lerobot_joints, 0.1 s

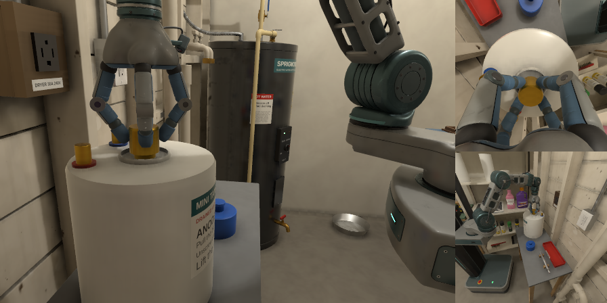R joints 25 -66 30 74 -2 76 -87, 549 221 289, -1 0 -100, -62 78 1, 37, tips 0 -27 155, 26 0 156, 0 29 157, -30 0 157. Torso joints 583. Camera 262 591 399, 36 -89 -29, -92 -39 4
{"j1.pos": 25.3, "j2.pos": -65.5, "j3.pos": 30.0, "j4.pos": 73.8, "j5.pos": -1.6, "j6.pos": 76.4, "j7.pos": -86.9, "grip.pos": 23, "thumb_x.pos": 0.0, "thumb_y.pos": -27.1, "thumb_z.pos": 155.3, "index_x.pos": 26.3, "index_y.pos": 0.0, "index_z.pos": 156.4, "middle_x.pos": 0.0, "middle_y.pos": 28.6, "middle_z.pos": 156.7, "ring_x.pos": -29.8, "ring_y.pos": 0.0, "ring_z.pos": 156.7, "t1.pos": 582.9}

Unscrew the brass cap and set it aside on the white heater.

{"j1.pos": 27.7, "j2.pos": -68.7, "j3.pos": 32.1, "j4.pos": 70.2, "j5.pos": -0.7, "j6.pos": 77.7, "j7.pos": -114.4, "grip.pos": 14, "thumb_x.pos": 0.0, "thumb_y.pos": 11.0, "thumb_z.pos": 128.4, "index_x.pos": -27.6, "index_y.pos": 0.0, "index_z.pos": 107.3, "middle_x.pos": 0.0, "middle_y.pos": -27.5, "middle_z.pos": 105.2, "ring_x.pos": 27.0, "ring_y.pos": 0.0, "ring_z.pos": 106.8, "t1.pos": 582.9}
